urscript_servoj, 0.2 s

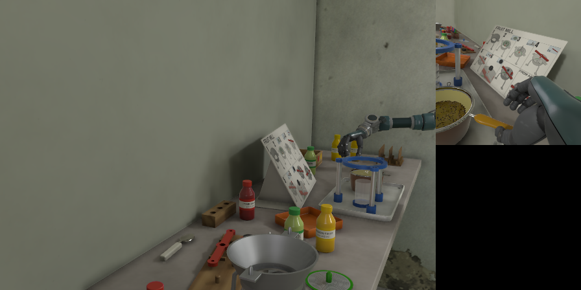R joints 45 47 -49 78 117 -51 -38, 594 -126 118, -10 57 -82, 71 61 34, 36, tips 15 21 124, 21 73 125, 4 73 125, -13 73 122, -28 75 109. Torso joints 731. Base. Camera 218 1755 540, 48 -86 -20, -88 -48 -1
servoj([0.7804, 0.8149, -0.8612, 1.3542, 2.0481, -0.8817, -0.6607])
rq_move(158)
set_thumb([0.015, 0.021, 0.124])
set_index([0.021, 0.073, 0.125])
set_middle([0.004, 0.073, 0.125])
set_ring([-0.013, 0.073, 0.122])
set_little([-0.028, 0.075, 0.109])
set_torso([0.731])
set_base([0.000, 0.000, 0.0000])

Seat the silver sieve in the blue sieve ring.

servoj([0.7792, 0.8139, -0.8613, 1.3537, 2.0476, -0.8813, -0.6613])
set_index([0.021, 0.072, 0.125])
set_middle([0.004, 0.072, 0.125])
set_little([-0.027, 0.076, 0.109])
